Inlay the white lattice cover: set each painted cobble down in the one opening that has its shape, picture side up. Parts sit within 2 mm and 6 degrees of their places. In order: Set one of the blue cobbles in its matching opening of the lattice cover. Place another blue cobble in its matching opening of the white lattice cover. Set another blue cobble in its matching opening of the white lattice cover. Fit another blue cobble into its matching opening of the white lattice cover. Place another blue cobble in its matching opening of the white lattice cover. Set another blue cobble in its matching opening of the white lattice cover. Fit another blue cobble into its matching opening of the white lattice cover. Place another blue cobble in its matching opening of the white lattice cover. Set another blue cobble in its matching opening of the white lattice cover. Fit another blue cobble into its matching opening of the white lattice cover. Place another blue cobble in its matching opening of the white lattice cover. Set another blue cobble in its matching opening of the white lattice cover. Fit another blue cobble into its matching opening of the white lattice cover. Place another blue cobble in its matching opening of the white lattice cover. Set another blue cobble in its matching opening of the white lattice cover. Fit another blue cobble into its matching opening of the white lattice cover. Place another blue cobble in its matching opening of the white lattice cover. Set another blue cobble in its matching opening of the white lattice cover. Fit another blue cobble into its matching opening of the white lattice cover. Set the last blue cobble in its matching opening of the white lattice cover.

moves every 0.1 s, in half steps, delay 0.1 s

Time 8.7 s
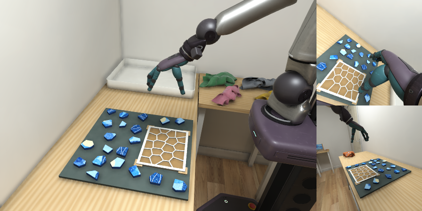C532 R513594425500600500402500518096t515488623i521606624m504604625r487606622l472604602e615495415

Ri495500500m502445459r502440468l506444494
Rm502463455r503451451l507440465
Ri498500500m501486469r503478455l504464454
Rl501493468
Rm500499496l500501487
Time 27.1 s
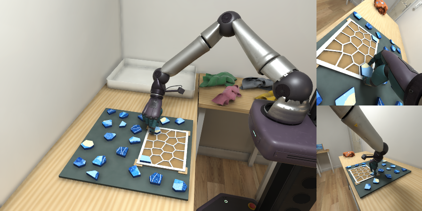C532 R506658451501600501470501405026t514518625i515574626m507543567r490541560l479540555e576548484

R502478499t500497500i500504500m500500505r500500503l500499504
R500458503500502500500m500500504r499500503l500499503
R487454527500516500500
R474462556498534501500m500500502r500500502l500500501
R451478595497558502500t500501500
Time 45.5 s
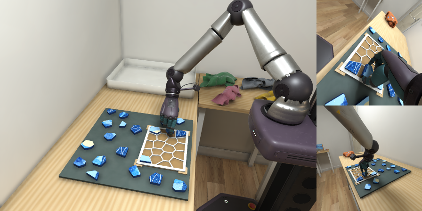C532 R525654447499600501489501401027t515517624i515574625m507544568r490541560l479540555e582536481

hold
R502500499
hold
hold
R500500497
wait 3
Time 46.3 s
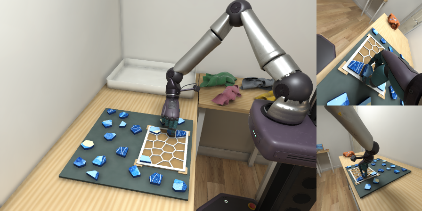C532 R526655447500600500491500400027t515517624i515574625m507544568r490541560l479540555e581536481

R502506499
R500510497
R500516497
R502514499
R502510499
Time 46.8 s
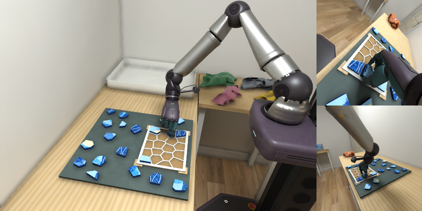C532 R526657447500600500491500400027t515517624i515574625m507544568r490541560l479540555e581538482

hold
hold
Rt501505499m500500499
hold
Rt501504500i500497500
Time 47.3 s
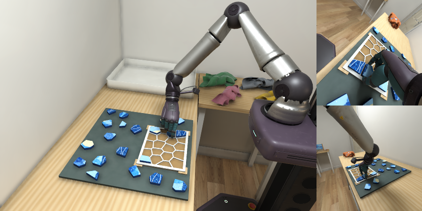C532 R526658447500600500491500400027t515517624i515574625m507544567r490541560l479540555e580539482

Rt500501500i500499500m500500501
Rt499499500i500501500
Rt499497500i500503500
Rt499496500i500504500
R502500499500498500500t500497500
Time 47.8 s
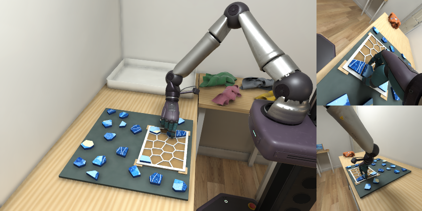C532 R525658447500600500491500400031t515515624i515576625m507544568r490541560l479540555e580539482

Rt500499500i500503500m500500502r500500502l500500502
Rt500501500m500499504r500499504l500499502
R503494500m500500505r500499505l500499504
R503476500r500499503
R502460499501502502500r499500502
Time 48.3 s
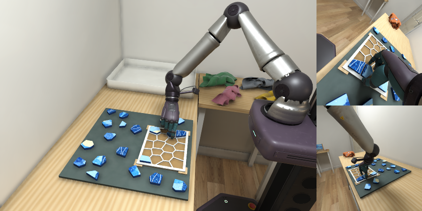C532 R525658447500600500492500400033t515514624i515580625m507543572r491540563l479539557e580539482

R502464499
Rm500500501r500500501
hold
hold
R496488515499486498500t500501500i500499500
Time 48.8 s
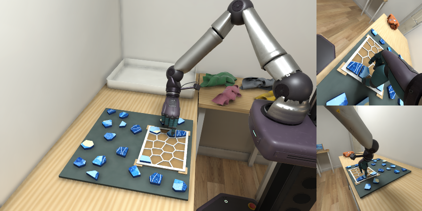C532 R526653447499600501491501400033t515514624i515580625m507544574r490540566l479539559e582535480

R491480531499468498500t500505500i500495500m500500499r500500499l500500499
R481480559497444500500t500501500i500499500m499500500r500500501l500500501
R473486579497424500500t500505500i501495500m500500499r500500499l501500500
R469496594497412500500t500499500i500501500m500500501r500500501l501500501
R469504594496408498500t500499500
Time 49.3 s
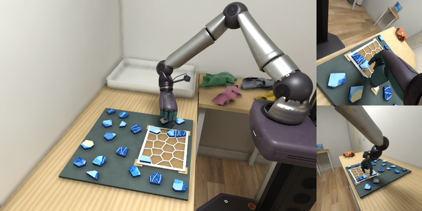C532 R522649457500600499526499403027t515518624i515576626m506544574r490540565l479539559e578539481

R476522579498422497500t500499500i500502500
R484534559499442498500
R492530533500466497500
R496516515502484499500
R500504503
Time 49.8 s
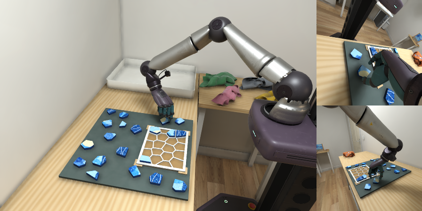C532 R517654471502600497567497426029t515516624i515578626m506544575r490540566l479539560e567553480

hold
hold
R502510499
R502520499500498500500
R502526499
R502524499
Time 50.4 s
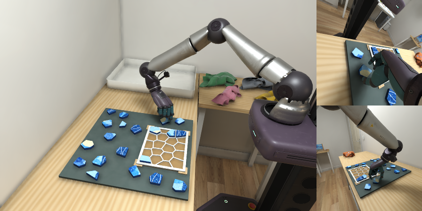C532 R517655471502600498567497426029t515516624i515578626m506544575r490540566l479539560e565554480

R502514499
hold
hold
hold
Rt500505500i500495500
hold
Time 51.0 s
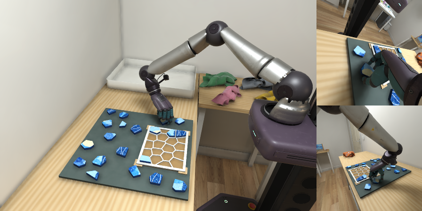C532 R517659471502600498568497427029t515517624i515577626m506544575r490540566l479539560e564557480

R502500499500502500500t500505500i500495500
Rt500504500i500495500
Rt500504500i500495500
R502494499t500501500i500497500
R502470499t500504499i500495499m500500497r500500498l500500498
